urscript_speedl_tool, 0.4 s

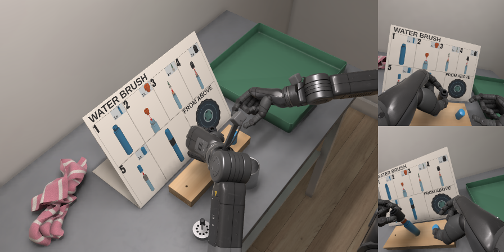R 127 900 784, -67 57 -48, -58 0 81, 22, tips 15 21 124, 15 73 125, 6 43 74, -10 40 66, -21 39 59. L 40 850 694, 31 65 70, 91 1 -41, 9, tips 15 -30 124, 15 -64 125, 7 -44 63, -10 -42 56, -22 -41 51. Camera 1008, -2 76 65, 100 2 0

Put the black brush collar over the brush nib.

speedl(in_tool([0.000, 0.000, 0.000, 0.00, 0.00, 0.00]), a=5) # right
rq_move(196) # right
set_thumb([0.000, 0.000, 0.000]) # right
set_index([0.000, 0.000, 0.000]) # right
set_middle([0.000, 0.000, 0.000]) # right
set_ring([0.000, 0.000, 0.000]) # right
set_little([0.000, 0.000, 0.000]) # right
speedl(in_tool([-0.013, 0.000, 0.010, 0.00, 0.00, 0.00]), a=5) # left
rq_move(255) # left
set_thumb([0.000, 0.000, 0.000]) # left
set_index([0.000, 0.000, 0.000]) # left
set_middle([0.000, 0.000, 0.000]) # left
set_ring([0.000, 0.000, 0.000]) # left
set_little([0.000, 0.000, 0.000]) # left
